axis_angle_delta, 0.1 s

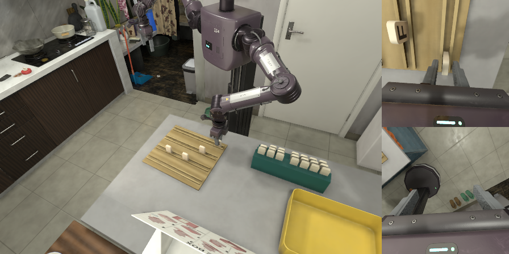R 354 -370 389, 0 0 -100, 0 -100 0, 110. L 304 270 53, 0 0 -100, -91 -42 0, 28. Base. Camera 825 894 943, -36 -63 -69, -83 55 -6

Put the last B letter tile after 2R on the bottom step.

right position: 0.0 0.0 0.0
left position: 0.0 -0.1 -0.4; rotation: -0.26 -0.96 -0.07 0.2; gripper: 0.0
base: 0.0 0.0 0.0
